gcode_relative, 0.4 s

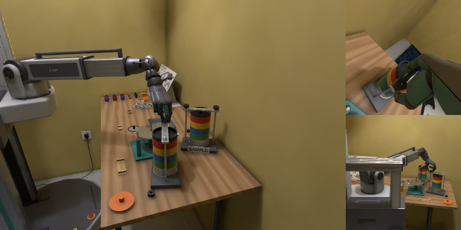R 546 -533 1016, -1 0 -100, -4 -100 0, 33, tips 14 24 122, 23 72 123, 6 72 123, -8 29 72, -17 31 63. Base. Camera 204 -1240 1376, 43 80 -40, 88 -48 0

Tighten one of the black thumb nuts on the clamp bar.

G91 G1 X-0.4 Y-0.3 Z0.1 A0.4 B-0.3 C40.7 S30.3
M100 (thumb) 0.8 3.7 -0.1
M100 (index) 0.7 -1.5 0.2
M100 (middle) -0.1 -2.9 0.1
M100 (ring) 0.1 1.0 3.2
M100 (little) 0.0 0.8 6.1
